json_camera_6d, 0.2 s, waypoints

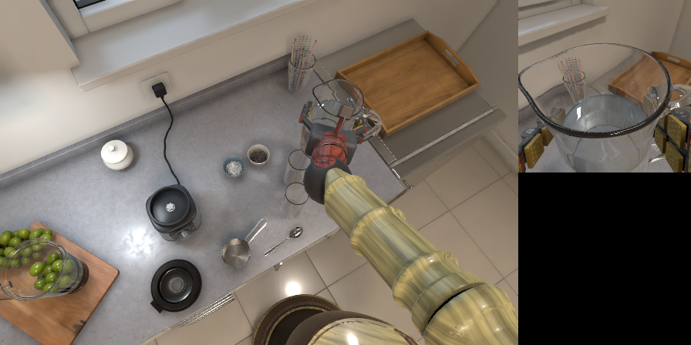R 176 -142 774, 22 -56 80, 96 27 -7, 105. Camera 964, 4 -39 -92
{"arm": {"position": [0.176, -0.142, 0.774], "rotation": [0.174, -0.781, -0.599, 0.961, 0.269, -0.072], "gripper": 0.105}}

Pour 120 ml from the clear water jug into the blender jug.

{"arm": {"position": [0.129, -0.122, 0.757], "rotation": [0.135, -0.793, -0.595, 0.978, 0.204, -0.050], "gripper": 0.096}}
